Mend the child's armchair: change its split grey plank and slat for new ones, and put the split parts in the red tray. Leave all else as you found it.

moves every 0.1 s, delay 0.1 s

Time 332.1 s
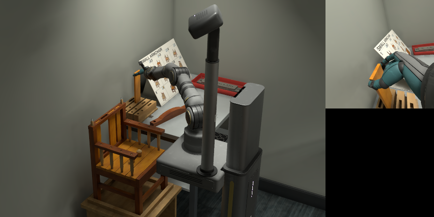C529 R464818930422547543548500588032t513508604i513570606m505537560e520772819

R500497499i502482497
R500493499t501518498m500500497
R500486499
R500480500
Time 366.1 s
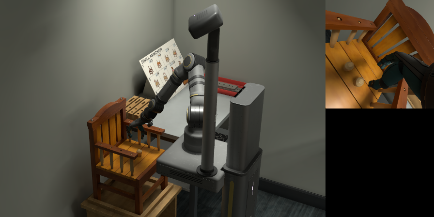C529 R467865830501600502403500524049t512509605i517570605m503570605e538755814

R506522500499495500500
R503510500
hold
hold
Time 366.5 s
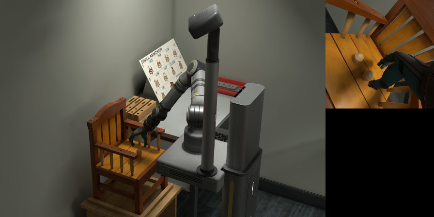C529 R470875830500600500401500516049t512509605i517570605m503570605e542765820

R500500500500500500500
R500501500t500504500i500497500m500497500
R499507499i500498500m500499500
R499513499t501510499i500494500m500497500
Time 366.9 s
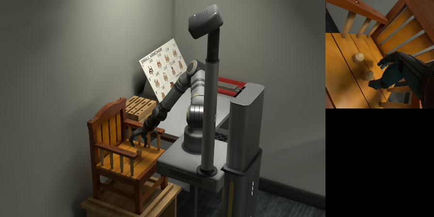C529 R470875830500600500401500516046t512510605i517569605m503569605e542765820

R499517499t500501500i500499500m500499500
R499517499t501507500i500495500m500497500
R499516500t500497500i501500500m500498500
R500516499t500498500
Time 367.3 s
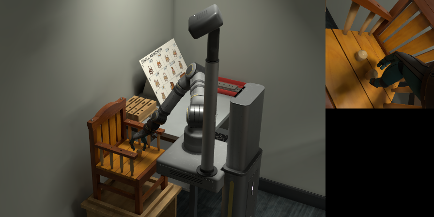C529 R469881830500600500401500516037t513516604i517565605m503567605e541769822

R500511500i500502500
hold
hold
hold
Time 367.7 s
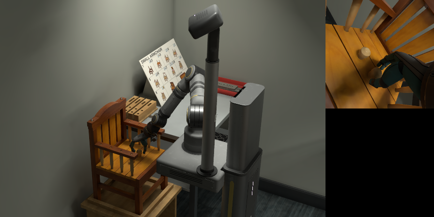C529 R469885830500600500401500516040t513513604i517566605m503566605e540773823

hold
hold
R499500500
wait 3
Rt500503500i500497500m500497500
Rt500505500i500495500m500495500
hold
Rt500505500i500495500m500495500
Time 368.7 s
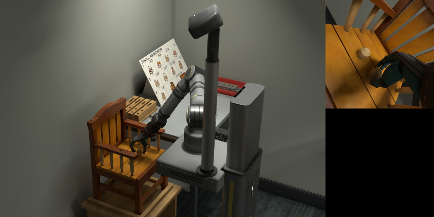C529 R469885830500600500401500516036t513515604i517564605m503563605e540773823

Rt500504500i500495500m500495500
Rt500504500i500495500m500495500
Rt500504500i500495500m500495500
Rt500499500i501500500m500497500
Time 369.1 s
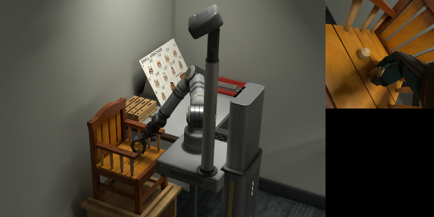C529 R469885830500600500401500516026t513519605i517558605m503558605e540773823

Rt500505499i500497499m500499499
Rt501511497i500494498m500498498
Rt501515496i499491497m500497498
R500499500
R501498500t500511497i500493498
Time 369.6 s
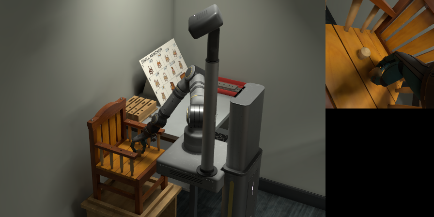C529 R469885830500600500401500516024t513521604i518557605m503557605e540773823

R501491500t500508498i500494499
R500485500m501497500
R499480500
R500481500
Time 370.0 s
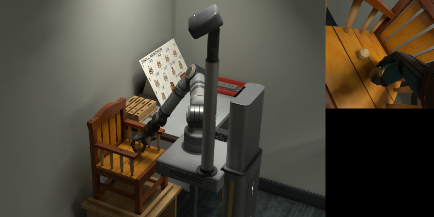C529 R470882830500600500401500516024t513521604i518557605m503557605e540771823

R500487500
R500493500
hold
hold
